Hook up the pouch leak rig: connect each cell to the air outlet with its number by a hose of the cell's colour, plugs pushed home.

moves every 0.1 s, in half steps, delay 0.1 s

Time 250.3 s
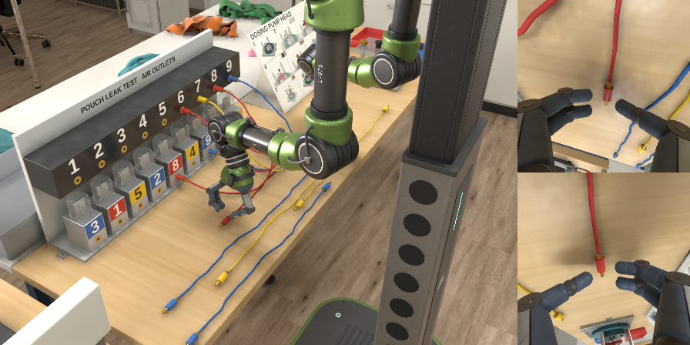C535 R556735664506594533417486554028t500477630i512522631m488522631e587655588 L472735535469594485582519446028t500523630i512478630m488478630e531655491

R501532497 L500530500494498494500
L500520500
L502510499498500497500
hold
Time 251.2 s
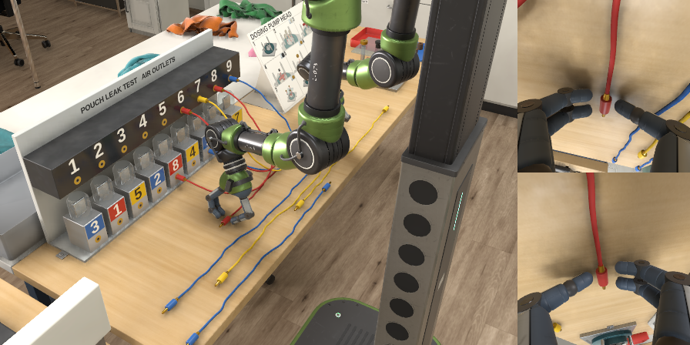C535 R556740664506594533417486554028t500478629i512522631m488522631e586655590 L472740535472594481583513446027t500522629i512478630m488478630e527655495

R499502498t500504501i500495500m500495500 L500504500t500496500i500505500
R499504498t500504501i500495500m500495500 L500504500t500496500i500505500m500505500
Rt500504501i500495500m500495500 L500504500t500496500i500505500m500505500
Rt500505500i500495500m500495500 Lt500496501i500505500
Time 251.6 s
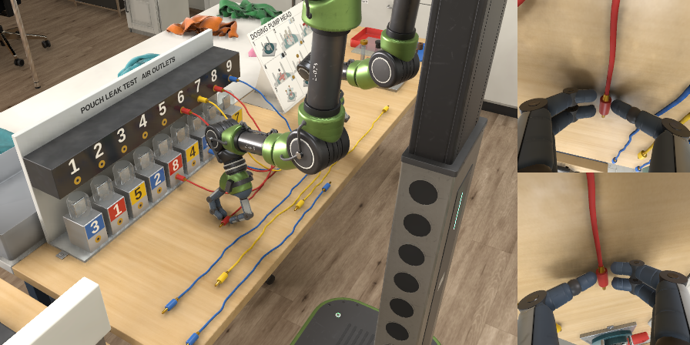C535 R556740664506594533417486554016t500483629i512516631m488516631e586655590 L472740535472594481583513446016t500517628i512484630m488484630e527655495

Rt500504501i500495500m500495500 Lt500496501i500505500m500505500
R500502500t500504501i500495500m500495500 Lt500497501i500505500m500505500
Rt500504498i500496498m500496498 Lt500501501i500501500m500500501
Rt500514490i500489493m500489493 Lt500491494i500507496m500507495
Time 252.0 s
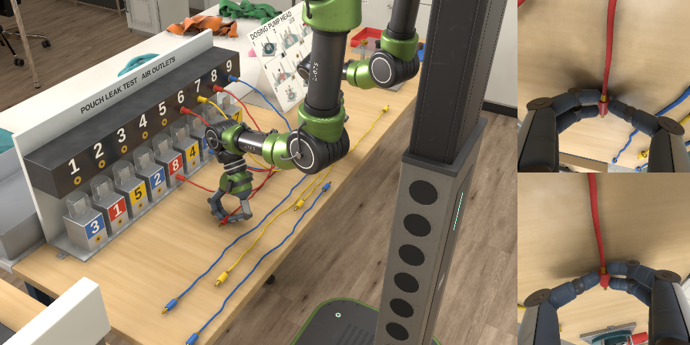C535 R556740664506594533417486554008t500487630i512512631m488513632e586655590 L472740535472594481583514446008t500513629i512488631m488488631e527655495

Rt500522481i500482488m500481487 Lt500482486i500514491m500515490
Rt500523479i500480486m500479485 Lt500476478i500519486m500520485
Rt500521482i500479486m500478485 Lt500478482i500520487m500521486
Rt500521483
